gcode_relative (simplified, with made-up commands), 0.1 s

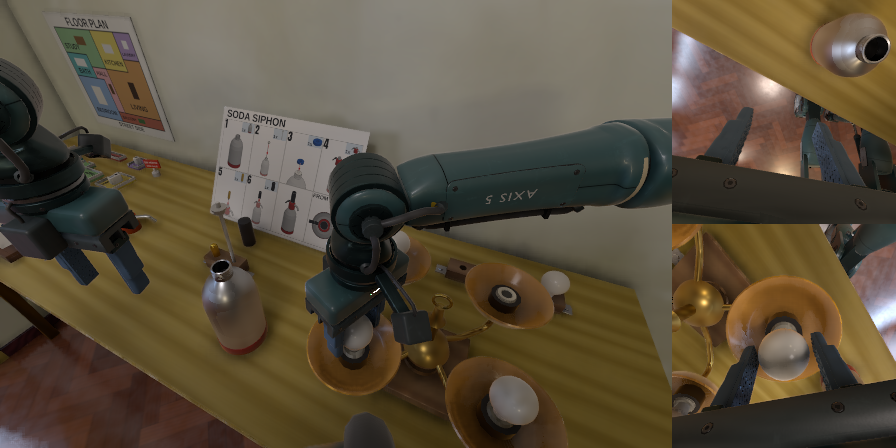R 329 3 176, 1 1 -100, -70 71 0, 54. L 331 302 247, 0 0 -100, -9 -100 0, 62. Base. Camera 115 8 528, 77 7 -63, 9 -100 0

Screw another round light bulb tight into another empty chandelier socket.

T1 G91 G1 X0.0 Y0.0 Z0.0 A-0.2 B0.0 C11.7 S54.3
